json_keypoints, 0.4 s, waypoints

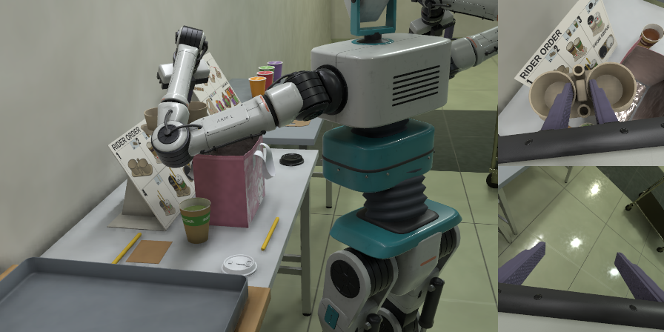R 323 -561 408, 41 -48 -78, -41 -86 31, 128. L 504 320 356, 57 -9 -81, -16 -99 -1, 32. Base. Camera -882 1076 775, 76 -55 -36, -60 -80 -5
{"right": {"points": [274.3, -503.2, 501.5, 353.6, -497.1, 385.2, 292.5, -623.9, 431.0]}, "left": {"points": [434.5, 330.5, 453.9, 499.3, 294.4, 356.1, 507.7, 345.7, 356.5]}, "base": [0.0, 0.0, 0.000]}

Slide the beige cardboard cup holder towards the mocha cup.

{"right": {"points": [274.4, -503.5, 501.5, 353.8, -497.2, 385.1, 292.7, -624.1, 430.7]}, "left": {"points": [470.9, 188.6, 456.6, 528.3, 142.3, 358.7, 544.8, 189.2, 358.8]}, "base": [-0.1, 0.0, 0.000]}
